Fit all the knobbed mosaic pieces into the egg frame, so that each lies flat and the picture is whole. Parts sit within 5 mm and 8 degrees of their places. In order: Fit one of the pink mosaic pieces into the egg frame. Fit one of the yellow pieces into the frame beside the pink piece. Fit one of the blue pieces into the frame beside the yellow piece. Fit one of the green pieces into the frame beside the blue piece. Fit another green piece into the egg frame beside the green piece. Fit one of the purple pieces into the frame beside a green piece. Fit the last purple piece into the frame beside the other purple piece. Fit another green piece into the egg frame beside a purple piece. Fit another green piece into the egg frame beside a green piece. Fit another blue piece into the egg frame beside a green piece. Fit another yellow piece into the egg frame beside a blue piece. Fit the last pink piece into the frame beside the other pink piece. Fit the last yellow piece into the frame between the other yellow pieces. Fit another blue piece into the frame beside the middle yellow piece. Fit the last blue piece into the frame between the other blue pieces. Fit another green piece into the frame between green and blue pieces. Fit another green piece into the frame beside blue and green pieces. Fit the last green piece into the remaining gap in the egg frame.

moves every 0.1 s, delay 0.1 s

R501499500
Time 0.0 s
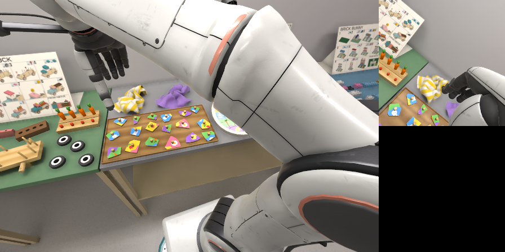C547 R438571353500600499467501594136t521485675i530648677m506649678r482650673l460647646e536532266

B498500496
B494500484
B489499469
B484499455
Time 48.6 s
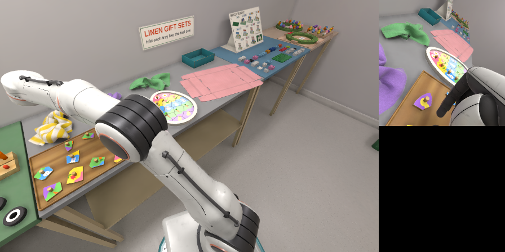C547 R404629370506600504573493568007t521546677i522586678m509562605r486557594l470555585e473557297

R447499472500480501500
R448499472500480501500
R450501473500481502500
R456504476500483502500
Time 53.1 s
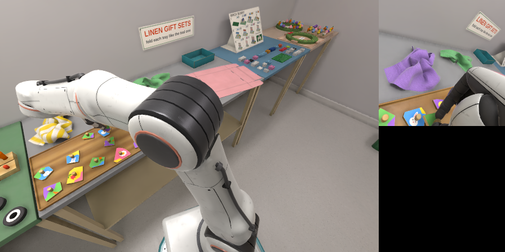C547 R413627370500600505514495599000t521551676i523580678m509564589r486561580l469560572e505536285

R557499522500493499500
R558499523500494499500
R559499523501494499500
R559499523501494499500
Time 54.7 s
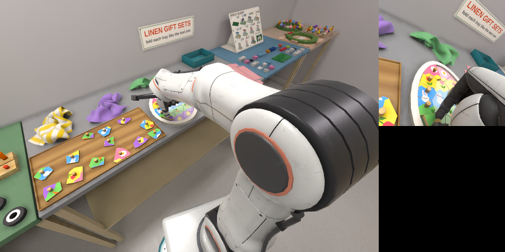C547 R472634394499600506489494599000t522552676i523580678m509564589r485561580l469560572e527532275

R500500500501503500500
R500501499500503500500
R500501499
R500501500
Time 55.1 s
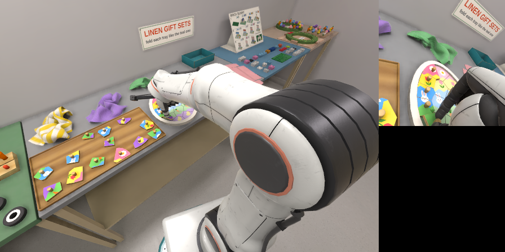C547 R471634394500600506492494600000t522552676i523580678m509564589r485561580l469560572e527532275

R500503500
R500504499
R499503498
R499502498
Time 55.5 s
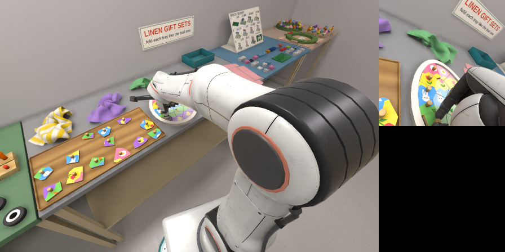C547 R471636394500600506492494600000t522552676i523580678m509564589r485561580l469560572e527532275

R500502499
hold
hold
hold
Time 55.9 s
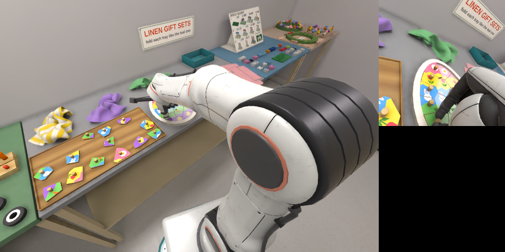C547 R471637394500600506492494600000t522552676i523580678m509564589r485561580l469560572e526532276

R500500499t501505499i500496499
R500501498t500501500i500499500
Rt500499500i500501500
Rt500498500i500501500
Rt500498500i500502500
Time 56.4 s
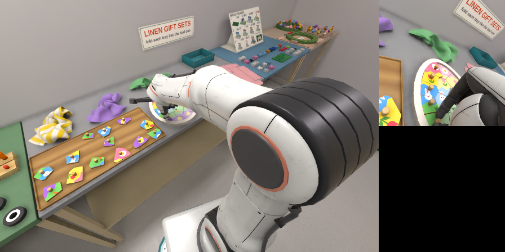C547 R471637394500600506492494600001t521550676i523581678m509564589r485561580l469560572e526532276

Rt501497500i500503500
Rt500498500i499504500
R501498500t500499500i499502500m500499502r500499502l500499502
R501495500i499502500m500500503r500500505l500500504
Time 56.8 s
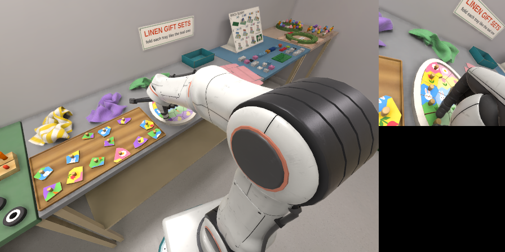C547 R471637394500600506492494600005t522548676i523585678m509564589r485561580l469560572e526532276

R501491500t500499500m500499510r500499506l500498505
R500486499m500499507r501495506l501497508
R498483499500502500500m499499510r500496506
R492484499500506500500m499500507r500500505l501499503
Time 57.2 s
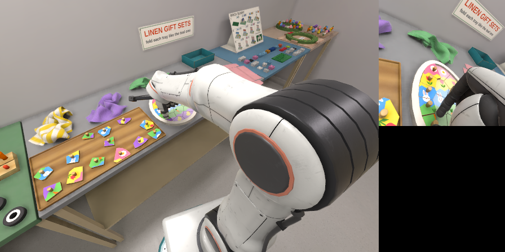C547 R470633394500600506493494600006t522547676i522586678m509562598r486557587l469557580e527532274

R484488499500511500500m500500506r500501505l501500502
R473495498499518500500m500500503r500500503l501500502
R464499498499524500500r500500502
R458500498500528500500r500500502l501499502
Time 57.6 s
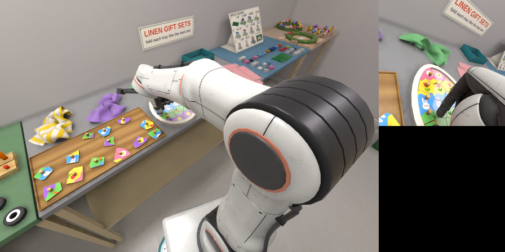C547 R462629393501600505514495599006t522547676i522586678m509562605r486557593l470556583e521533281

R456499497500529500500r500500501
R456500497500529500500
R457500497500529500500
R459501497499528500500
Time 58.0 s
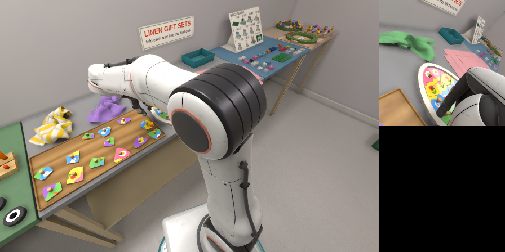C547 R443628392503600506555494583006t522547676i522586678m509561605r486557594l470555585e501540294

R460501497499527500500
R464502498499524500500
R467502498499522500500
R472505498499519501500
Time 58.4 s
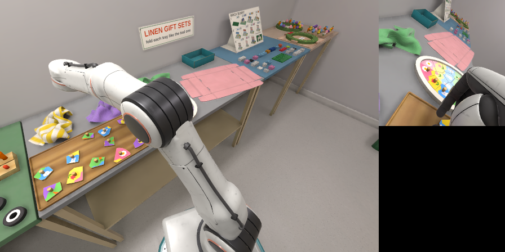C547 R427628390506600504583493556006t522547676i522586678m509561605r486557594l470555585e480555306

R476509498499516501500
R484511498499511501500
R492510499499506501500
R498506500
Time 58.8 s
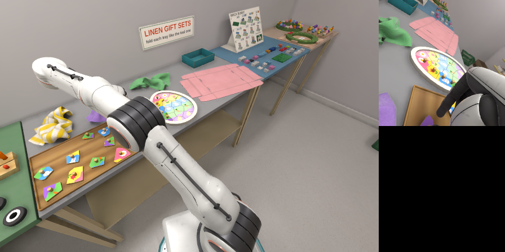C547 R417632389506600502593494536006t522547676i522586678m509561605r486557594l470555585e470568312

R500502500500501500500
hold
hold
hold
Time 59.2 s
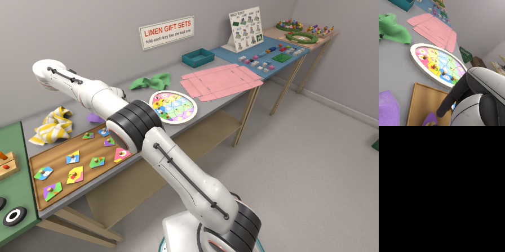C547 R417634389506600502593494535006t522547676i522586678m509561605r486557594l470555585e470569313

R501501500
R501504500
R501507499
R502509499t500502500i500497500
